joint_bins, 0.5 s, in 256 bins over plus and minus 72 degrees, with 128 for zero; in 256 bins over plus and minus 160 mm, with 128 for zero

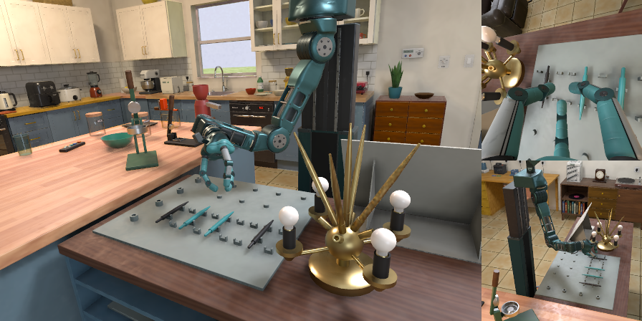R joints 41 23 92 82 -99 99, 534 -122 144, 50 42 -75, -29 -74 -61, 28, tips 0 -22 153, 19 11 153, -19 11 152. Torso joints 743. Base. Camera 1201 335 481, -82 -48 -31, -49 87 -6

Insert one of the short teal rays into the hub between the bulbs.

135 147 89 107 137 155 47 128 128 128 128 128 128 128 128 128 128 128 128 128
